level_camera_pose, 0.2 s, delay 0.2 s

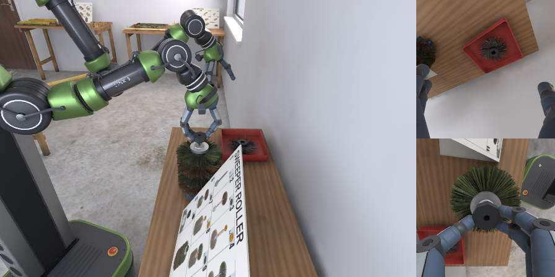R -12 375 609, -2 100 -1, -99 -2 -12, 28, tips 0 -23 145, 12 25 146, -12 20 146. L 60 328 908, 29 93 -24, 63 0 78, 126, tips 0 84 140, 12 -83 141, -12 -83 141. Base. Camera 601, 2 54 84, 100 -3 0
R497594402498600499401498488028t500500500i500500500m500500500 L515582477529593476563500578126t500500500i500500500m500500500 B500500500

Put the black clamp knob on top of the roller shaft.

R497596402498600499401498488013t500509498i500488497m500497499
